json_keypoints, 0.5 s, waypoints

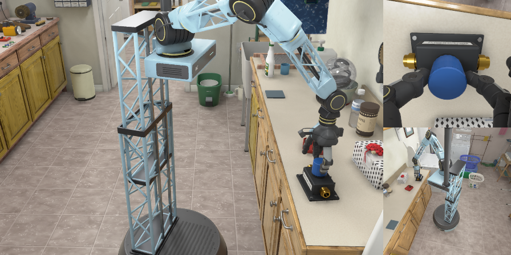R 704 -140 117, -1 1 -100, -37 93 1, 49, tips 0 -37 175, 30 97 176, 0 36 178, -30 97 176. Base. Camera 677 -1508 962, -30 83 -47, 94 33 -2
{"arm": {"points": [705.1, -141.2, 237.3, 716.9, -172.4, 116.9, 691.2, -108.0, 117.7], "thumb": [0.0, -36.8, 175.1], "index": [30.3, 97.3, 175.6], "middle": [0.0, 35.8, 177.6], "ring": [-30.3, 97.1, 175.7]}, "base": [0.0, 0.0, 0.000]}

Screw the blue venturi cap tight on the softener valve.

{"arm": {"points": [707.4, -139.7, 236.9, 692.0, -162.1, 116.9, 721.5, -116.7, 116.9], "thumb": [0.0, -18.8, 170.2], "index": [30.3, 97.0, 175.8], "middle": [0.0, 4.8, 167.5], "ring": [-30.3, 96.7, 175.9]}}
